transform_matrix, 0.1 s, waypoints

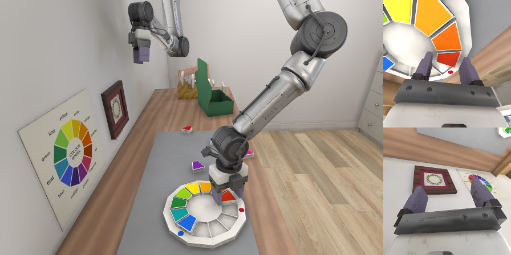R 260 -89 368, 22 19 -96, 15 96 22, 94. L 258 421 48, 0 0 -100, -98 21 0, 58. Base. Camera 603 768 514, -49 -74 -45, -82 57 -4
right matrix: -0.963 0.151 0.224 0.260 0.194 0.963 0.186 -0.089 -0.188 0.222 -0.957 0.368; gripper: 0.094
left matrix: -0.209 -0.978 0.000 0.258 -0.978 0.209 -0.003 0.421 0.003 -0.001 -1.000 0.048; gripper: 0.058
base: 0.000 0.000 0.000

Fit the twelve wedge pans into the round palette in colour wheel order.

right matrix: -0.963 0.151 0.224 0.260 0.194 0.963 0.185 -0.088 -0.188 0.222 -0.957 0.367
left matrix: -0.316 -0.949 -0.001 0.251 -0.949 0.316 -0.003 0.401 0.003 0.000 -1.000 0.072
